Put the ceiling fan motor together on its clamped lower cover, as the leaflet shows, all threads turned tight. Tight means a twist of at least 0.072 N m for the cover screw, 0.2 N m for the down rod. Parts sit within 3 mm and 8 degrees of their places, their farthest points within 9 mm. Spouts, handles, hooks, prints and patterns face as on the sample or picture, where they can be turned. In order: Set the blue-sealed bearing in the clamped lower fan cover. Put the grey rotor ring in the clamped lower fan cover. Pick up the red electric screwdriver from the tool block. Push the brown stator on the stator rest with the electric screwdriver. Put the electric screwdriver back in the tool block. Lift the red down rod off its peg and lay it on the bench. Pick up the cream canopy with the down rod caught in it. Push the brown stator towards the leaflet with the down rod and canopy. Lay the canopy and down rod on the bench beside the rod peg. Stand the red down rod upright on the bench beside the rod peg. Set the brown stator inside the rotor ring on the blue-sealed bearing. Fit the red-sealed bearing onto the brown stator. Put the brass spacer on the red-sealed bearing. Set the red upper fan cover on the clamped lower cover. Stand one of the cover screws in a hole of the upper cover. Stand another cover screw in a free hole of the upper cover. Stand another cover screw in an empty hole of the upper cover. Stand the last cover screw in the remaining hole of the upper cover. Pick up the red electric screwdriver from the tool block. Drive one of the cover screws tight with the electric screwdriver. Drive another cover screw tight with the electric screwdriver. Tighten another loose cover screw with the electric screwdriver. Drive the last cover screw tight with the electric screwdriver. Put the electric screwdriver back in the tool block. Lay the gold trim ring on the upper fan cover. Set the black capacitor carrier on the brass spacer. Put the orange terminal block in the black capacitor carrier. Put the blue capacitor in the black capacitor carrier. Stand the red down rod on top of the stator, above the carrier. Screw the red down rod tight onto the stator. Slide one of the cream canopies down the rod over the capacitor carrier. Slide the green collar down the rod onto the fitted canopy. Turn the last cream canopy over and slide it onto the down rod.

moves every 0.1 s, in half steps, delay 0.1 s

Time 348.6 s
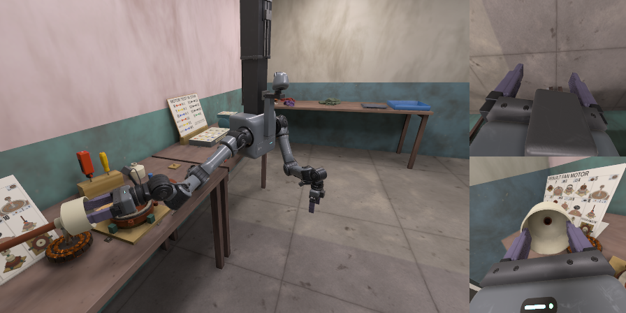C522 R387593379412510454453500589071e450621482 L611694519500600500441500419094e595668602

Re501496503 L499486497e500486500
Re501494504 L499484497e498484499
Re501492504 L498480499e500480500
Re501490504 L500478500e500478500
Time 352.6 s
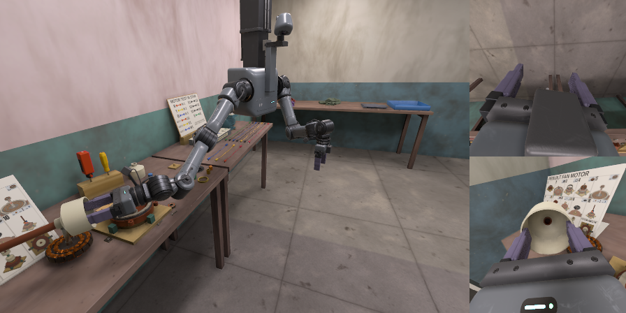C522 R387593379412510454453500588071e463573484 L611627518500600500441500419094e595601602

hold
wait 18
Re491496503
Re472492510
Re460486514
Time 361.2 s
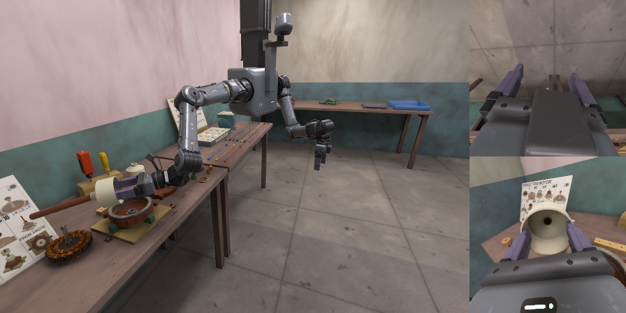C522 R394592412405509471471500596071e452527476 L611627518500600500441500419094e595601602

R510494556499510502500e561464467
R512496562499510502500e565468468
R510496566499512502500e561476473
R510494568499512504500e555480480
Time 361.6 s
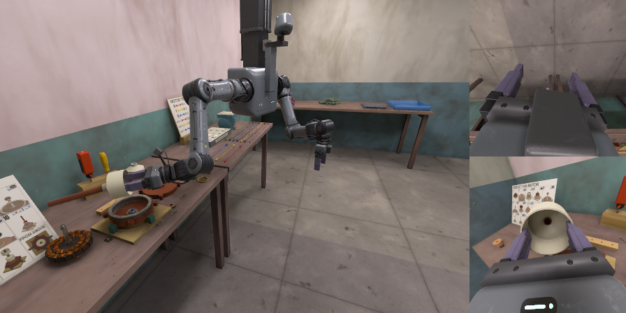C522 R397592425403509478478500598071e465520470 L611627518500600500441500419094e595601602

R510494566499512504500e545486485
R510494566499512502500e540488487
R511494564501512503500e539488489
R511494564501512503500e543492489
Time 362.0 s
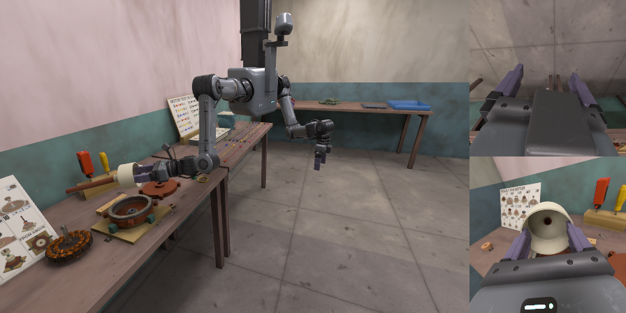C522 R399591439401509487487500599071e474516467 L611627518500600500441500419094e595601602

R511496564499512502500e550494489
R511496564499512502500e552498489
R509496557501510504500e545502491
R506494546501508504500e529504495
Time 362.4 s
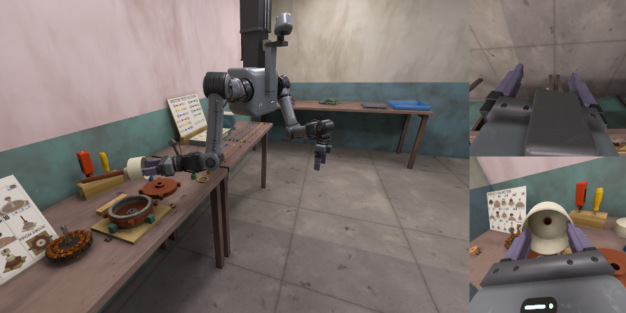C522 R402590453400508495495500600071e484514465 L611627518500600500441500419094e595601602

R504496528e513500498
R501498511499502502500e504500499
hold
R501498498
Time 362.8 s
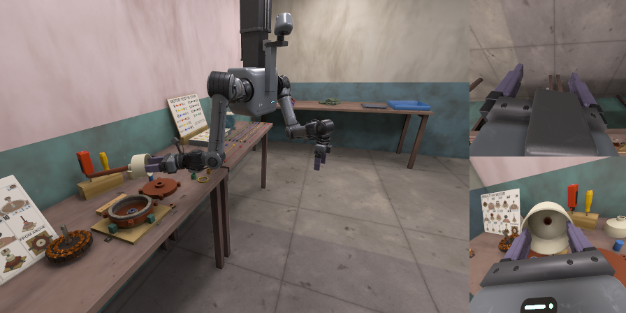C522 R403590456400508497497500600071e486514465 L611627518500600500441500419094e595601602

hold
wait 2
R497498501
R492498506 B501500502
R484498512499502502500 B503501504
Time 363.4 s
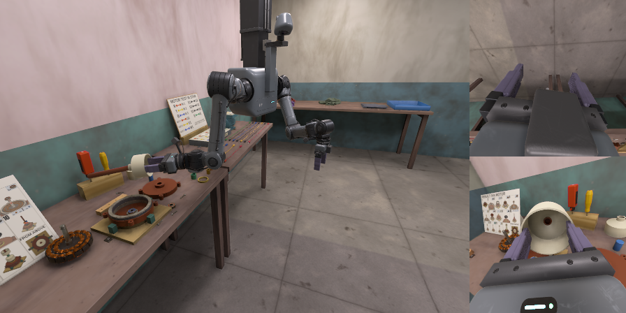C522 R402590456400508497497500600071e486514465 L611627518500600500441500419094e595601602

R476498517499504502500 B506502507
R465498525499504502500 B508503510
R457500530501506503500 B510503513
R449498536501506503500 B512503514
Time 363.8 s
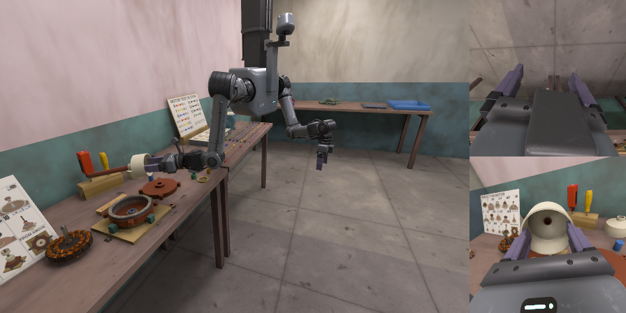C522 R402590457400508497497500600071e488514463 L616627519500600500443500418094e598601602

R443496541499506502500e478504503 B513504516
R440498542499508502500e480508502 B513504517
R439500548499508502500 B514504518
R436498549499508502500 B515504519
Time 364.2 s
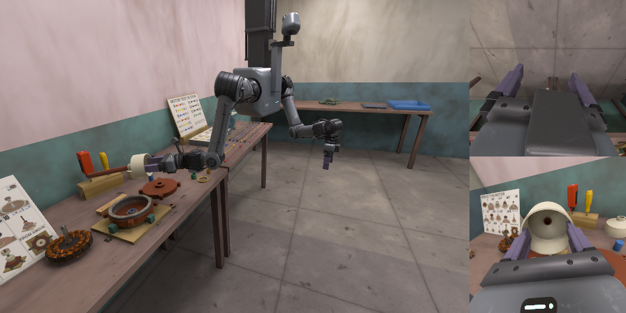C522 R402590457400508497497500600071e496516459 L626626521500600500447500415094e604601603

R439498546499506502500 L498500499 B515503519
R444498543501506503500 B514503517
R445498541501506503500 B512503516
R450496539499506502500 B511503514
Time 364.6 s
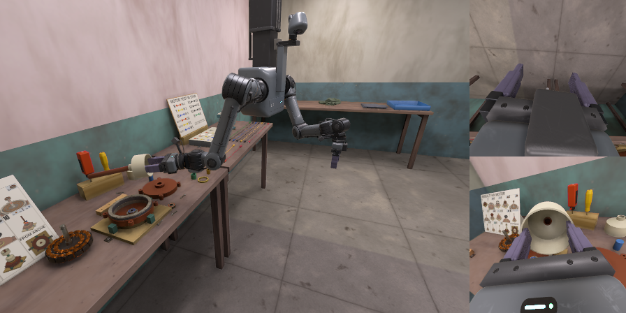C522 R403590456400508497497500600071e502518455 L636626524500600500452500412094e609601605

R458498533499506502500 B510503512
R467498523 B508502510
R476496516499504502500 B505501507
R484496510 B503501504
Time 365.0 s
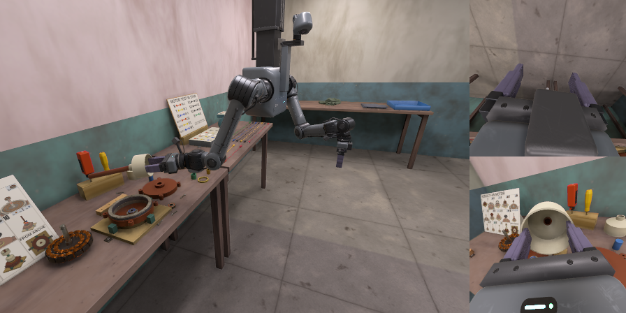C522 R403590457400509497497500600071e507519454 L642626526500600500455500411094e612601606

hold
R497498501
hold
hold
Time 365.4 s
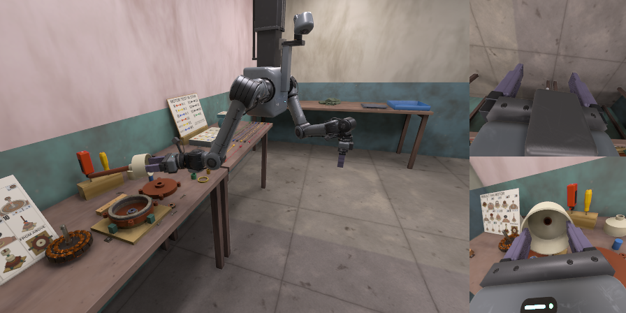C522 R403590457400509497497500600071e507519454 L643626526500600500456500410094e613601606

hold
hold
R500500500500500500500
hold
hold
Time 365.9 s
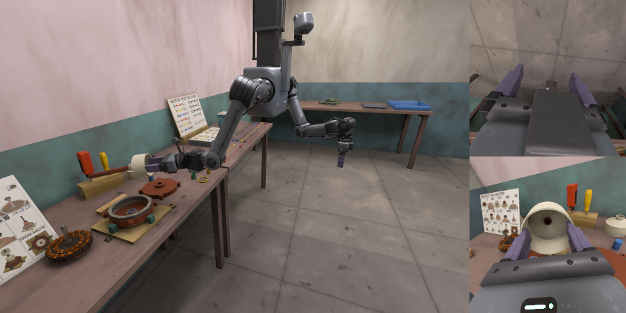C522 R403590457400509497497500600071e507519454 L643626526500600500456500410094e613601606

hold
hold
R501498515499504502500e489498503
R502500532499508502500e475494507
R503502549499510502500e465492510
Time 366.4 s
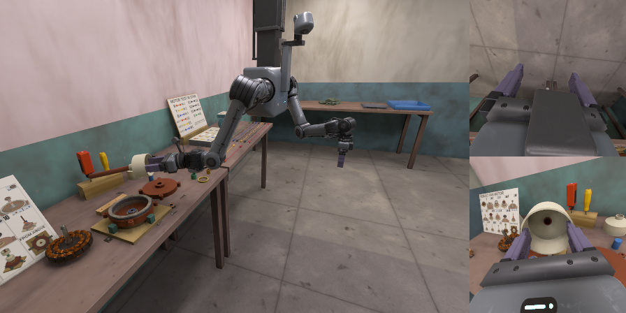C522 R403590459400510499499500600071e505518454 L643626526500600500456500410094e613601606

R505500563501512503500e467494511
R507500565501514503500e474496509
R507502565499514502500e479502506
R507500565499514502500
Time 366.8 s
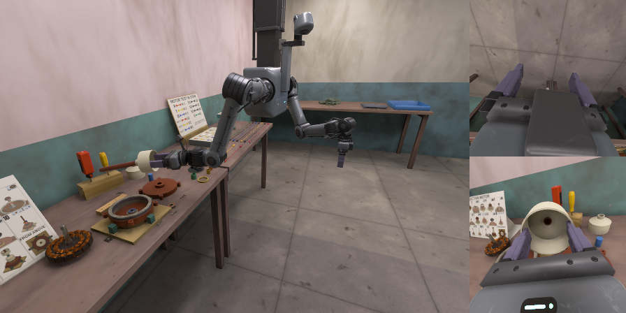C522 R405591472401510509509500600071e500517456 L643626526500600500456500410094e613601606

R506502567501514503500
R506502567501514503500
R508500566499514502500
R508500566499516502500
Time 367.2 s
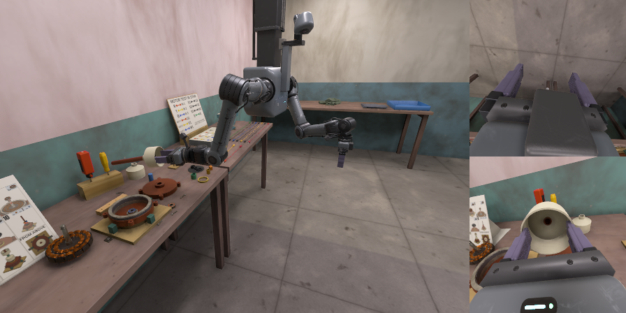C522 R406592487402509519519500598071e497518457 L643627526500600500456500410094e613601606

R507502565501516503500
R507502565501514503500
R507500565499514502500
R506502561499514502500
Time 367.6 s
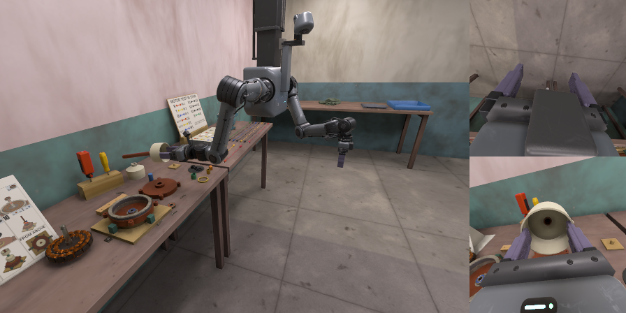C522 R408592502405509530530500595071e495520457 L643627526500600500456500410094e613601606

R505506556502514501500
R503508551502512501500
R499510548501510503500
R497514549499508502500
